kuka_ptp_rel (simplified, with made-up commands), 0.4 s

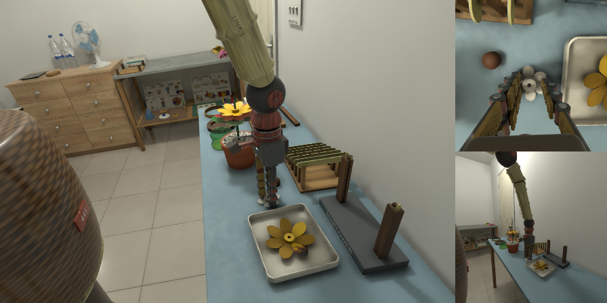R joints -8 46 39 74 0 21 9, 602 85 28, -1 0 -100, 0 -100 0, 33. Torso joints 418. Camera 440 -386 489, 12 84 -54, 97 -22 -12

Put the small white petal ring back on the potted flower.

PTP_REL {A1 -0.01, A2 0.63, A3 -1.30, A4 0.95, A5 -0.04, A6 -0.23, A7 0.05}
GRIP(22.8)
